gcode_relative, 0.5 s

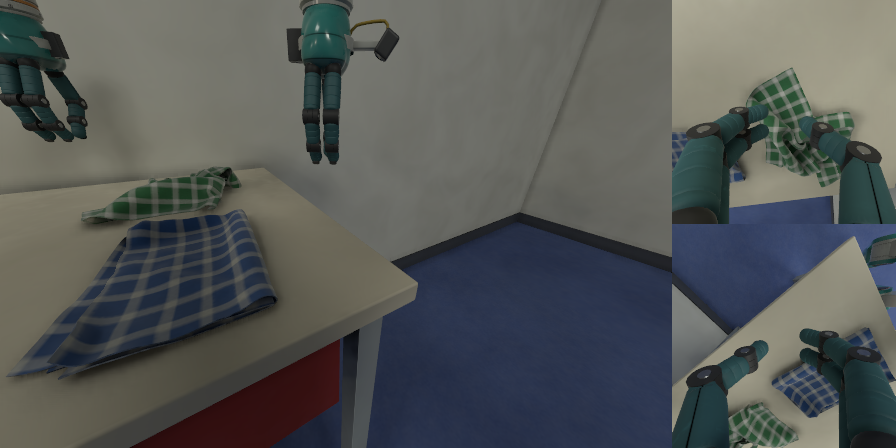R 525 13 933, 0 1 -100, -100 10 0, 32, tips 0 -25 146, 12 24 147, -12 24 147. L 603 457 953, 0 1 -100, 96 27 0, 31, tips 0 25 146, 12 -24 147, -12 -23 147. Base. Head 0 26. Camera 192 0 975, 90 0 -44, 0 -100 0

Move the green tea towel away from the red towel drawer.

T1 G91 G1 X23.6 Y-15.1 Z-1.8 A0.1 B0.2 C4.7 S31.7
